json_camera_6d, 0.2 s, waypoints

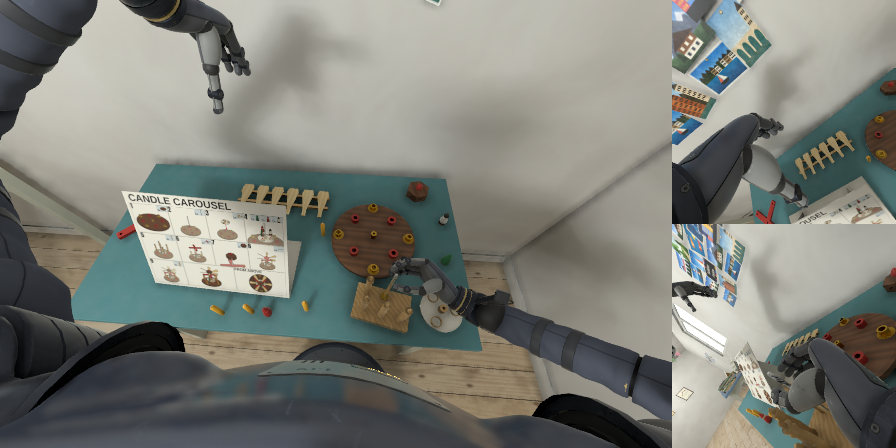R 145 128 590, -99 9 -5, -11 -85 52, 26, tips 15 26 124, 21 67 125, 4 67 125, -12 68 122, -28 70 109. L -180 -238 429, 0 53 85, -15 84 -52, 96, tips 15 12 123, 21 -106 124, 4 -106 125, -13 -107 122, -28 -104 102. Base. Camera 753, 0 -53 -85
{"right": {"position": [0.145, 0.128, 0.590], "rotation": [-0.002, -0.524, -0.852, -0.106, -0.847, 0.521], "gripper": 0.026, "thumb": [0.015, 0.026, 0.124], "index": [0.021, 0.067, 0.125], "middle": [0.004, 0.067, 0.125], "ring": [-0.012, 0.068, 0.122], "little": [-0.028, 0.070, 0.109]}, "left": {"position": [-0.180, -0.238, 0.429], "rotation": [0.988, 0.130, -0.082, -0.154, 0.838, -0.524], "gripper": 0.096, "thumb": [0.015, 0.012, 0.123], "index": [0.021, -0.106, 0.124], "middle": [0.004, -0.106, 0.125], "ring": [-0.013, -0.107, 0.122], "little": [-0.028, -0.104, 0.102]}, "base": [0.000, 0.000, 0.000]}

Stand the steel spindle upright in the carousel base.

{"right": {"position": [0.144, 0.129, 0.590], "rotation": [-0.002, -0.525, -0.851, -0.106, -0.846, 0.522], "gripper": 0.026, "thumb": [0.015, 0.026, 0.124], "index": [0.021, 0.066, 0.126], "middle": [0.004, 0.067, 0.125], "ring": [-0.012, 0.068, 0.122], "little": [-0.027, 0.070, 0.109]}, "left": {"position": [-0.180, -0.238, 0.429], "rotation": [0.988, 0.131, -0.082, -0.154, 0.838, -0.524], "gripper": 0.096, "thumb": [0.015, 0.012, 0.123], "index": [0.021, -0.106, 0.124], "middle": [0.004, -0.106, 0.125], "ring": [-0.013, -0.107, 0.122], "little": [-0.028, -0.104, 0.102]}, "base": [0.000, 0.000, 0.000]}
